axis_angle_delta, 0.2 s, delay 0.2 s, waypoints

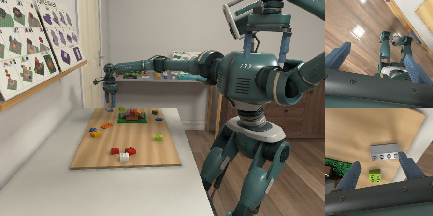R 400 -677 865, 0 0 -100, 1 -100 0, 77. L 325 273 1236, 0 0 -100, 0 -100 0, 110. Base. Camera 1038 750 1310, -56 -78 -29, -82 58 3

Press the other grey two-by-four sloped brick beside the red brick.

right position: 0.7 -1.6 -0.4; rotation: -0.08 -0.03 -1.00 6.4
left position: 0.0 0.0 0.1
base: 0.0 0.0 0.0
